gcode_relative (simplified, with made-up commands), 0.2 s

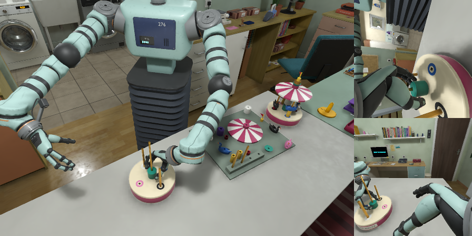R 646 -121 200, -35 62 -70, 88 47 -2, 81, tips 13 -10 103, 18 89 104, 3 90 105. L 575 111 72, 39 -38 -84, 67 74 -2, 41, tips 12 -13 104, 20 -67 106, 5 -67 105. Base. Camera 1002 263 711, -75 -12 -65, -18 98 2

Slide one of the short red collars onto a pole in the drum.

T2 G91 G1 X0.0 Y-0.1 Z1.1 A0.0 B0.0 C0.0 S41.4
T2 M100 (index) 0.1 1.5 0.0
